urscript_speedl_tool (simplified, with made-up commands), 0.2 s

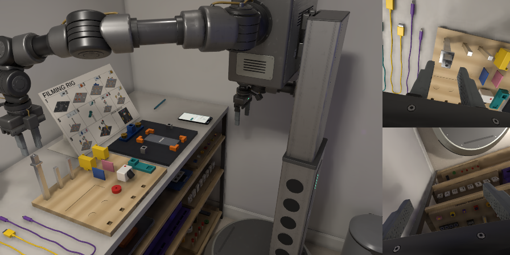R 234 677 1334, 0 100 0, -51 0 -86, 110. L -489 487 783, 0 100 0, 43 0 90, 37. Base. Camera 703, -1 48 88, 100 2 0

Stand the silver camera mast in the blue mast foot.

right: speedl(in_tool([0.000, 0.000, 0.000, 0.00, 0.00, 0.00]), a=5)
right: rq_move(0)
left: speedl(in_tool([0.000, 0.000, 0.086, 0.02, 0.00, -0.04]), a=5)
left: rq_move(169)
set_base([0.000, 0.000, 0.00])
